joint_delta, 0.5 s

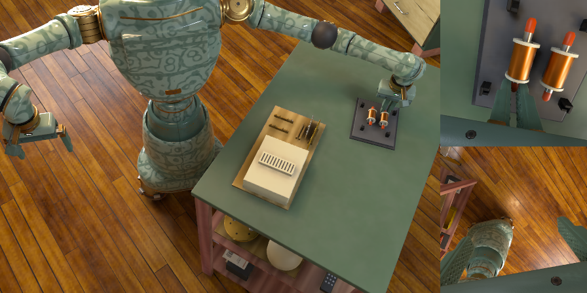R joints 119 52 -86 81 -139 146 153, 522 -355 1150, 0 0 -100, 0 -100 0, 110. L joints 56 67 -18 42 98 -120 -27, 407 722 921, 2 0 -100, -49 -87 -1, 9. Torso joints 293. Base. Camera 1148 -26 2014, -54 11 -84, 19 98 1

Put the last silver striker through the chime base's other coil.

L492505503505506499500499 B500500500
